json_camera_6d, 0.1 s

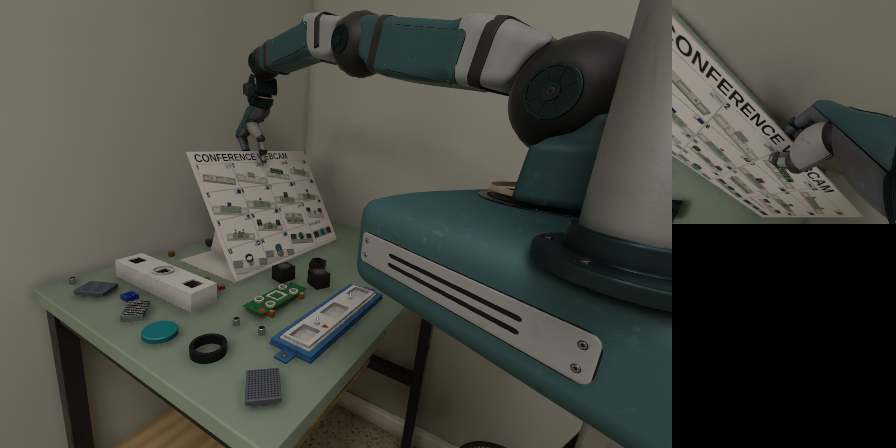R -206 -172 907, 32 94 15, -81 19 55, 12, tips 15 33 125, 21 60 126, 4 62 125. Base. Camera 1133, 8 -96 -26
{"arm": {"position": [-0.206, -0.172, 0.907], "rotation": [-0.487, 0.298, -0.821, -0.813, 0.189, 0.551], "gripper": 0.012, "thumb": [0.015, 0.033, 0.125], "index": [0.021, 0.060, 0.126], "middle": [0.004, 0.062, 0.125]}, "base": [0.000, 0.000, 0.000]}

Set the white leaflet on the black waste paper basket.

{"arm": {"position": [-0.206, -0.172, 0.907], "rotation": [-0.487, 0.298, -0.821, -0.813, 0.189, 0.550], "gripper": 0.003, "thumb": [0.015, 0.038, 0.125], "index": [0.021, 0.053, 0.126], "middle": [0.004, 0.056, 0.125]}, "base": [0.000, 0.000, 0.000]}
